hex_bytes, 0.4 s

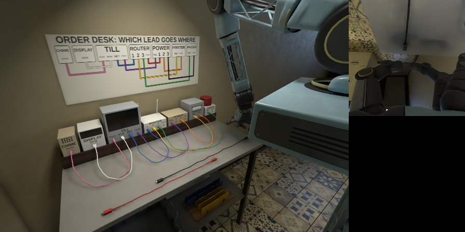R 454 492 899, 35 87 33, -59 -7 80, 16, tips 0 -21 158, 30 125 157, 0 18 160, -30 124 157. Base. Camera 1366, -1 40 92, 100 2 0

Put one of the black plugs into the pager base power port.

81F7F8837800800800E45800800800800800800800800800800800800800800800
